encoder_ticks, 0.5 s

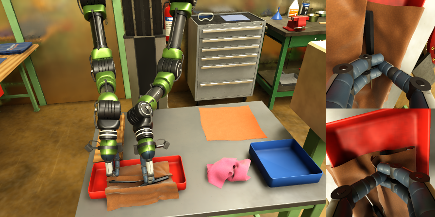R joints -16 36 58 -13 -51 -161, 750 -60 893, 9 0 -100, -100 -1 -9, 0, tips 0 0 141, 12 3 144, -12 3 144. L joints -18 32 59 -44 -44 -124, 774 73 891, 36 5 -93, 89 29 36, 0, tips 0 4 144, 12 -4 146, -12 -4 146. Torso joints 658. Base. Camera 1353 162 1560, -84 -4 -54, -3 100 -4
1871,2463,2712,1895,1466,216,0,0,0,141,12,3,144,-12,3,144,1840,2417,2722,1547,1549,637,0,0,4,144,12,-4,146,-12,-4,146,658,0,0,2048

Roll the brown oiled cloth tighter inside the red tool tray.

1871,2463,2712,1895,1467,216,0,0,12,134,12,-8,138,-12,-9,138,1839,2419,2699,1524,1562,668,0,0,4,144,12,-3,145,-12,-4,145,658,0,0,2048
